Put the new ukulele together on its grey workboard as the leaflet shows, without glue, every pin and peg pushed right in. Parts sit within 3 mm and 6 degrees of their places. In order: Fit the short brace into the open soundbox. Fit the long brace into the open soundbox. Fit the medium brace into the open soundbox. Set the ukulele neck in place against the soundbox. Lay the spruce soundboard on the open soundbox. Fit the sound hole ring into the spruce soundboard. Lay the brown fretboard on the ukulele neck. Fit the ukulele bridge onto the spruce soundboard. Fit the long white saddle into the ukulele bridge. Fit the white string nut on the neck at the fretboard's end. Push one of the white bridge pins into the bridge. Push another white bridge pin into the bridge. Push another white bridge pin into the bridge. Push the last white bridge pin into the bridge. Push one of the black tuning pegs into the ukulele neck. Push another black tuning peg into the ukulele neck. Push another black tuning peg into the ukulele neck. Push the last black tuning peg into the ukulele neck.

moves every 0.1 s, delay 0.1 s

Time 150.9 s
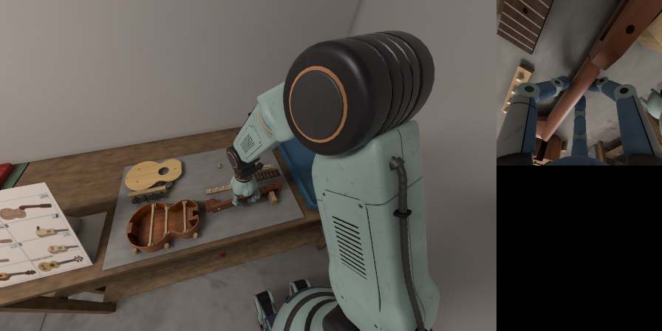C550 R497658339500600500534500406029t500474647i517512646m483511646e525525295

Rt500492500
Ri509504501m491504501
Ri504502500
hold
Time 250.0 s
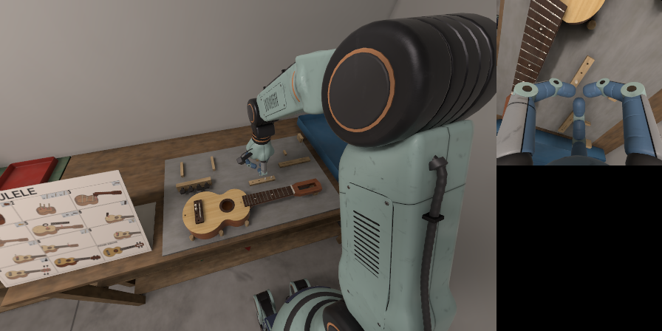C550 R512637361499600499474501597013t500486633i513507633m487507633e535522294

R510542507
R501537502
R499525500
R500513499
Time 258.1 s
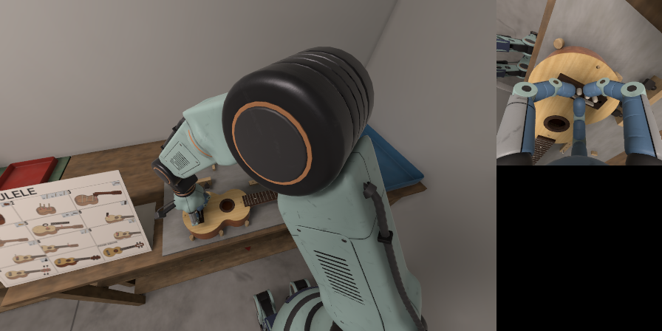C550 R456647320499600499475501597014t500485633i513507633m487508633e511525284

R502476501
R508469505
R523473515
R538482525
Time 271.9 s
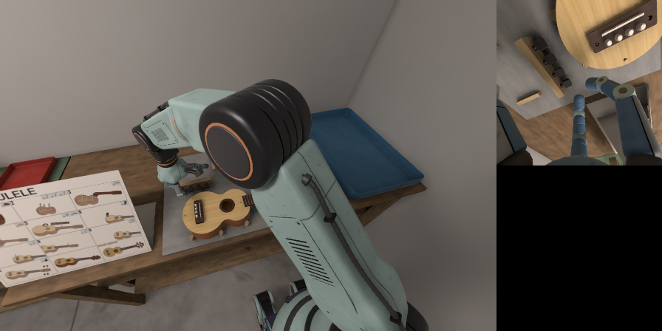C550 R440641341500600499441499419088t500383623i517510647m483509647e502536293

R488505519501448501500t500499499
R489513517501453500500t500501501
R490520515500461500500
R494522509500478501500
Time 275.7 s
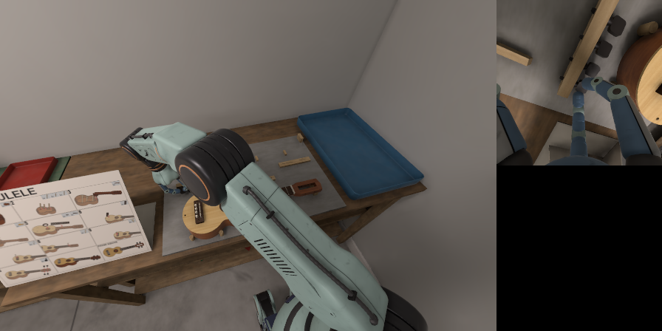C550 R433656350519598503521499402082t500382622i513505648m487506648e486560300

R502500492498500499500
R502500491497500499500
R502500490497500499500
R502500490497500499500
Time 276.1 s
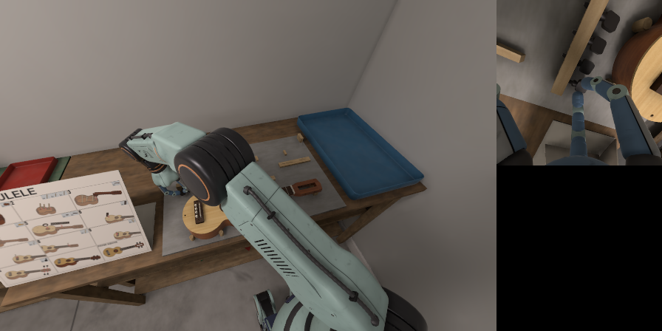C550 R434656348520598501521496402081t500382622i513504648m487505648e486559300

R502500491
R501500495499500500500
R500498499
R500492500
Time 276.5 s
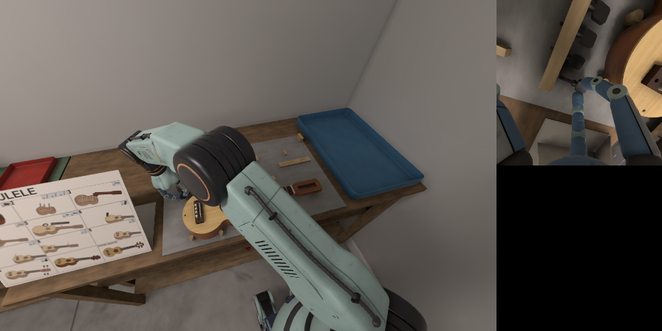C550 R435656344521598498521493402081t500382622i513504648m487505648e487558299

R501484500
R504475501500502500500
R510471502501507500500
R528477505504521501500
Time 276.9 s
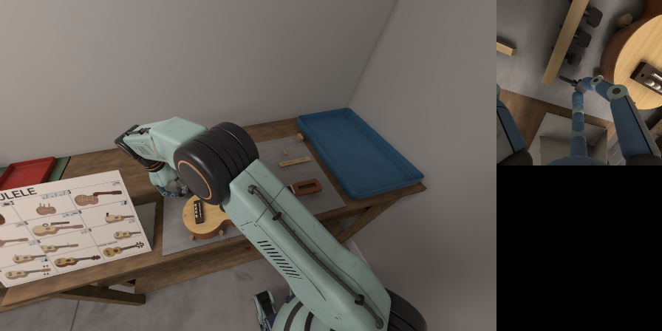C550 R436647344520598498518494402081t500382622i513504648m487505648e490552298

R546487508506535501500
R556494509506542501500
R559498510506545501500
R559500510506546500500
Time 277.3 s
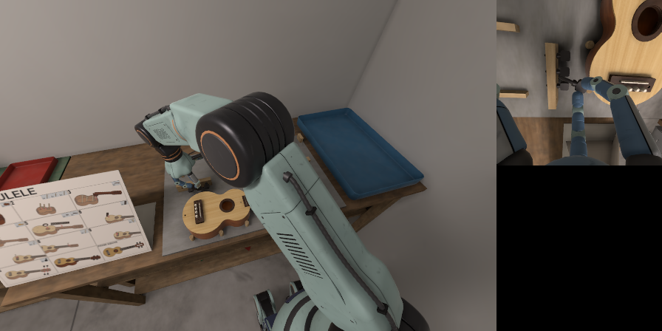C550 R456642347517599496465502406081t500382622i513504648m487505648e505538298

R558500510506545500500
R558500510505546500500
R559500510505546500500
R559500511504546499500
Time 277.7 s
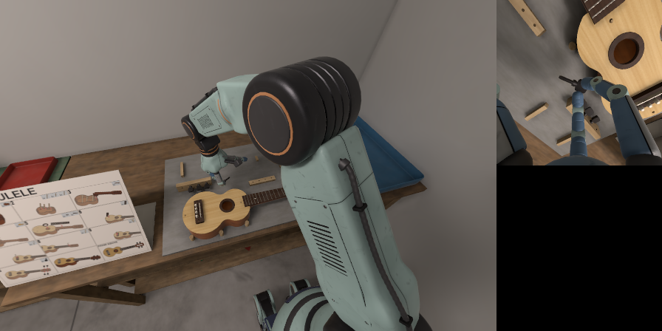C550 R482642352513599494413508451081t500382622i513504648m487505648e520529297

R559500510504546499500
R559500510504546499500
R558500510503545499500
R559500511502546498500
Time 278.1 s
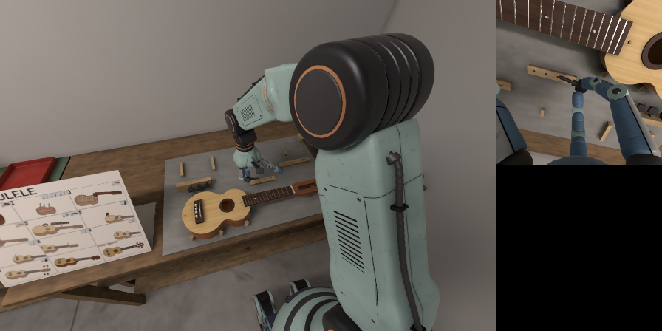C550 R508642356509599493402510520081t500382622i513504648m487505648e532525297

R559500511502546498500
R559500510502546498500
R557500510501544498500
R550504509501539498500
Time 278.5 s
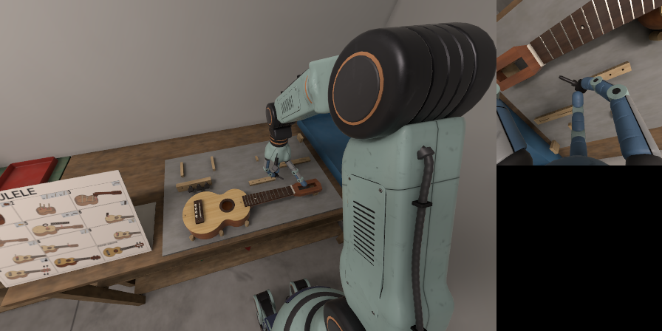C550 R534642360505599491439510579081t500382622i513504648m487505648e542524299

R541509507501532498500
R525513504500520498500
R510515502500508499500
R503510501
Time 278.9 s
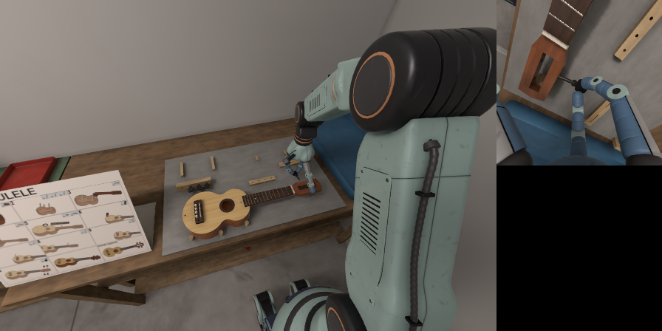C550 R549647363503599489476511596081t500382622i513504648m487505648e547527303

hold
hold
hold
R499500499503501500500
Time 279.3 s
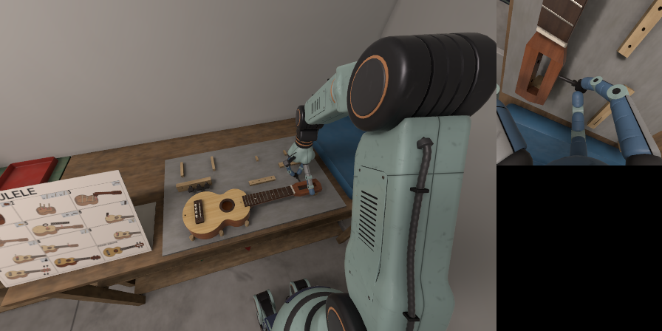C550 R549648363503599490476510597081t500382622i513504648m487505648e547527303

R499501498506502501500
R499501498507502501500
R500500498507502501500
hold
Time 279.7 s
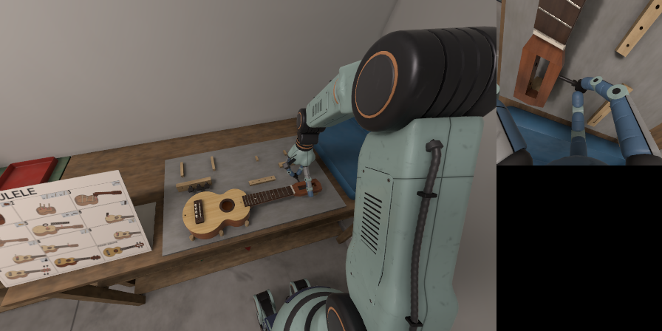C550 R549648362502600497478503598081t500382622i513504648m487505648e547525301

R500500499
R501501498
R501500495
R502500491
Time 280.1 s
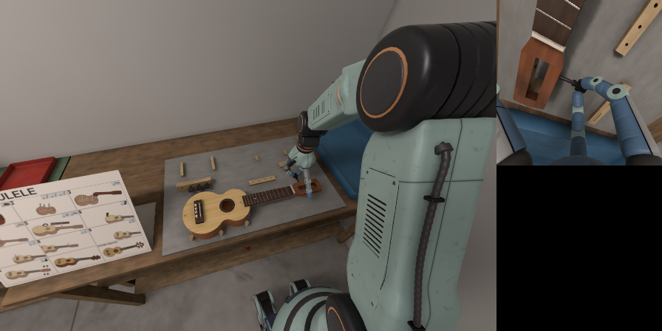C550 R549649362501600500479500598081t500382622i513504648m487505648e547524299

R503500489
R503500489
R502500491
R501500495
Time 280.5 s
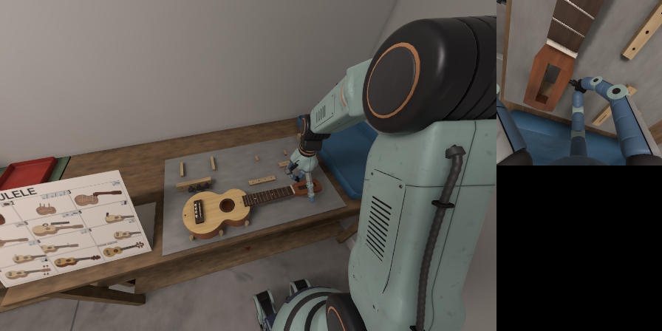C550 R550648357501600501480500598081t500382622i513504648m487505648e547522296

hold
hold
R500500500t500505506i504503500m496503500
Rt500499500i505503500m495503500
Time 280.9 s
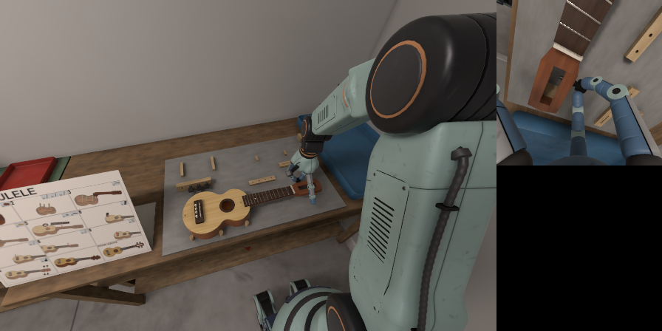C550 R551648356501600500479500598081t500382622i513504648m487505648e547522296

Ri505503499m495503499
Rt500498498i503503500m497502500
Ri500502500m499502500
Ri499502500m501502500
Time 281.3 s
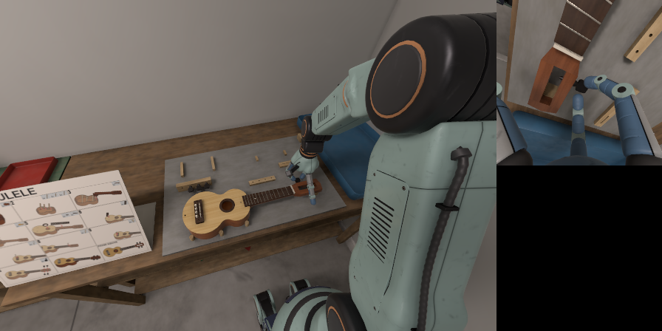C550 R551648356501600500479500598088t500383622i518508647m483508647e547522296

hold
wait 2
R500494500
R498488499500498500500
R486486499500489500500
